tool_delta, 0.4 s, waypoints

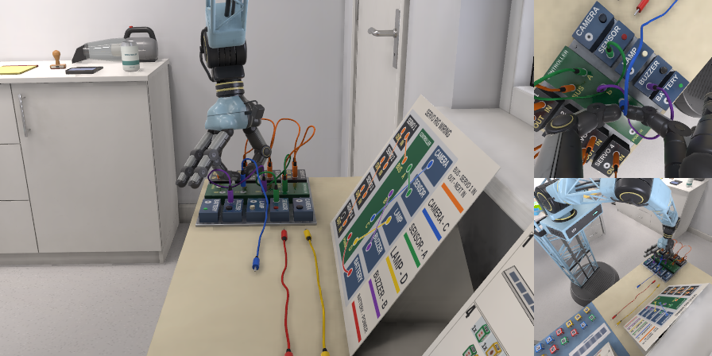R -63 405 1155, 10 97 -22, -82 -4 -57, 4, tips 0 -15 158, 30 126 156, 0 12 161, -30 125 156. Base. Camera 463, -1 33 94, 100 2 0

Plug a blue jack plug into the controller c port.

R496499515500499500496t500517489i500500500m500473480r500499500 B500500500
